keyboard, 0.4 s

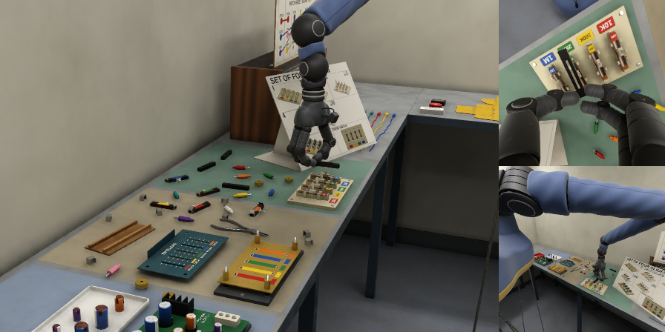R 184 544 1647, 4 100 -2, -79 2 -61, 3, tips 0 -15 158, 15 13 160, -15 8 159. Base. Camera 1465, 1 32 95, 100 -2 0

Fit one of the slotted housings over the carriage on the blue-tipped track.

> d9 f8 w41 q5 x3
